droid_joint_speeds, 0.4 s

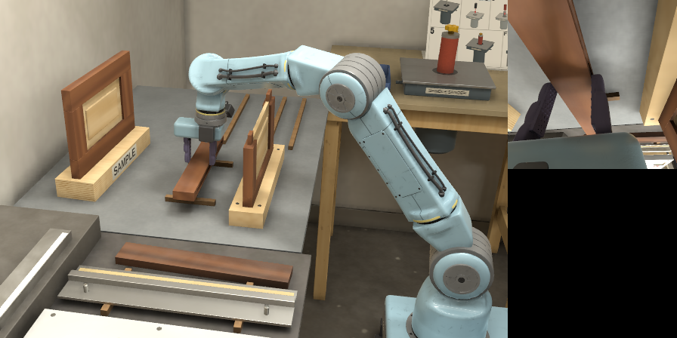R joints 6 31 -20 75 -142 -88 90, 597 -171 884, 3 1 -100, -100 0 -3, 44. Torso joints 280. Base. Camera 300 1090 1503, 14 -88 -44, -99 -16 2

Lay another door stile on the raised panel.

[0.07, -0.38, 0.00, 0.17, 0.03, 0.44, -0.54, 0.52, 0.000, 0.000, 0.000, 0.000]
